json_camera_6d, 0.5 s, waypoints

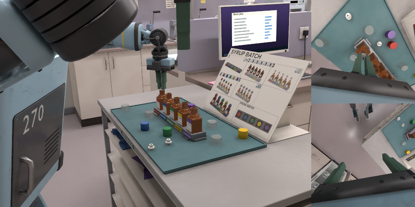R 51 -119 542, 5 95 31, 9 -31 95, 110. L 26 -75 1268, 6 95 31, 87 11 -49, 10. Base. Camera 457, -5 -95 -31
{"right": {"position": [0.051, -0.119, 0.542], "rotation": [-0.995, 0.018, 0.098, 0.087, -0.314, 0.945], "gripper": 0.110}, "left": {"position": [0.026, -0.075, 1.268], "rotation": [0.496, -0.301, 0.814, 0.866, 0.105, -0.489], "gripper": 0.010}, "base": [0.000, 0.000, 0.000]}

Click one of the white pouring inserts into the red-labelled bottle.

{"right": {"position": [0.052, -0.121, 0.543], "rotation": [-0.995, 0.018, 0.097, 0.087, -0.313, 0.946], "gripper": 0.110}, "left": {"position": [0.026, -0.075, 1.269], "rotation": [0.496, -0.296, 0.817, 0.867, 0.107, -0.487], "gripper": 0.024}, "base": [0.000, 0.000, 0.000]}
